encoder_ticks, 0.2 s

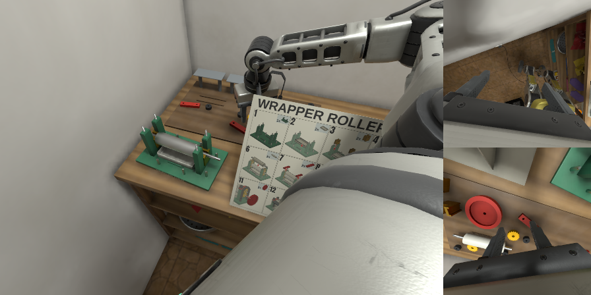R joints 88 78 -107 105 -103 73 58, 392 -425 923, 5 -12 -99, 48 88 -8, 52. L joints 11 110 12 134 -59 92 -135, 263 307 1149, 0 0 -100, 0 -100 0, 110. Torso joints 473. Base. Head -40 51. Camera 98 -49 1341, 48 -40 -78, -64 -77 0
3051,2940,836,3244,875,2879,2712,52,2175,3305,2189,3578,1378,3094,515,110,473,0,0,2048,1593,2628

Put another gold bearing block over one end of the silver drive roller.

3027,3058,839,3270,890,2847,2776,52,2175,3305,2189,3579,1377,3094,516,110,473,0,0,2048,1593,2627
